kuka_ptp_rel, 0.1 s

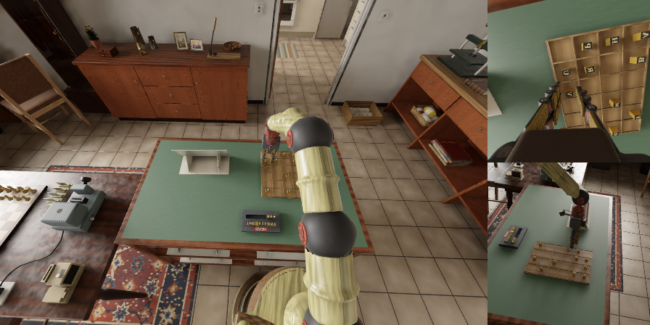R joints -18 55 4 73 0 49 14, 729 225 73, -2 0 -100, 6 -100 0, 32. Torso joints 261. Base. Camera 53 212 943, 58 14 -81, 23 -97 0

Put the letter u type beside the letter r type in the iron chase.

PTP_REL {A1 0.11, A2 1.45, A3 -0.46, A4 -2.03, A5 0.03, A6 0.95, A7 -2.49}
